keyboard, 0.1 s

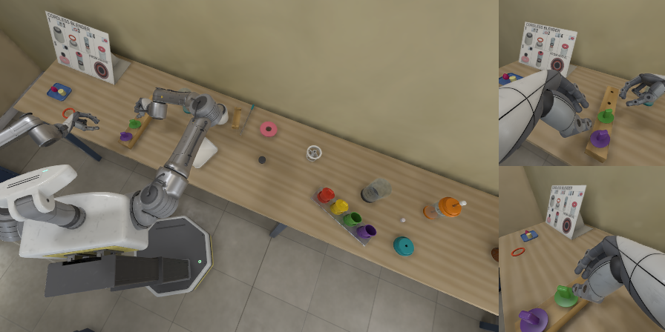R -564 1211 761, -63 77 -13, -19 0 98, 18, tips 16 34 134, 26 68 135, 7 68 135, -11 43 71. L -727 1142 652, 62 77 18, 27 0 -96, 20, tips 16 -33 134, 25 -69 135, 7 -69 135, -11 -43 71. Base. Camera 1365, 2 93 36, 100 -2 0

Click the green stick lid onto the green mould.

R> f1 z2
